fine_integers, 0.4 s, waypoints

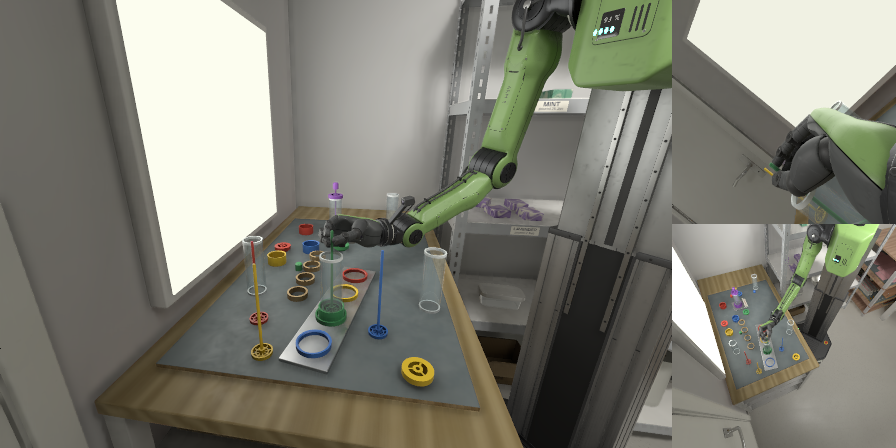R 559 -199 194, 79 61 1, 61 -79 13, 2, tips 15 36 124, 24 54 125, 6 51 125, -10 42 58. Base. Camera 802 302 412, -43 -85 -32, -89 45 0
55852,-19908,19449,-18290,-7573,-19317,185,1518,3575,12424,2356,5387,12522,634,5133,12544,-1005,4206,5839,0,0,0

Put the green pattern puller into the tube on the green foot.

55865,-19935,18349,-18467,-7558,-19228,0,1511,4184,12245,2328,5229,12441,637,4809,12345,-1003,4209,5831,-1,0,-2
